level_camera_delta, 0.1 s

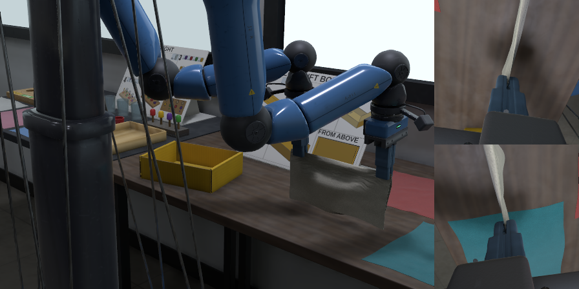R 357 406 1151, 6 100 6, 69 -8 72, 2. L 199 406 1300, 6 100 5, -69 8 -72, 2. Base. Camera 553, 0 29 96, 100 -1 0

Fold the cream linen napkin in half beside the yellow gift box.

R498500500500503500498 L501500503501502500498 B500500500
